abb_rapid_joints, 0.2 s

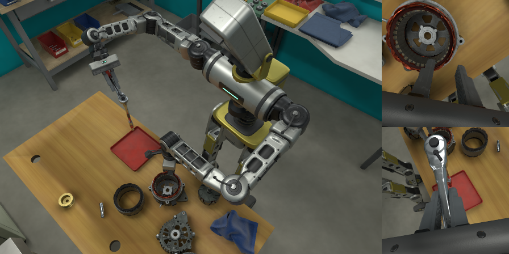R joints 77 91 -64 95 -50 91 -70, 368 -387 378, 11 64 -76, 98 -18 -1, 13. L joints 72 7 -92 94 -110 87 39, 371 -51 147, 4 -1 -100, -75 -66 -2, 32. Torso joints 473. Base. Camera 655 383 1176, -39 -43 -82, -74 68 0
T_ROB_R: MoveAbsJ [76.8,91.1,-63.7,95.2,-49.7,91.3,-70.3], vmax, fine, tool0;
T_ROB_R: g_MoveTo 12.8;
T_ROB_L: MoveAbsJ [72.3,6.9,-92.1,94.2,-110.0,86.5,39.3], vmax, fine, tool0;
T_ROB_L: g_MoveTo 31.8;
Set_torso [473.2];
Set_base [0.0,0.0,0.0];

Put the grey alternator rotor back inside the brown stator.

T_ROB_R: MoveAbsJ [76.9,91.1,-63.5,95.2,-49.6,91.4,-70.2], vmax, fine, tool0;
T_ROB_R: g_MoveTo 0.0;
T_ROB_L: MoveAbsJ [74.9,14.6,-90.2,107.6,-111.1,88.6,46.7], vmax, fine, tool0;
Set_base [-0.1,-0.1,0.0];
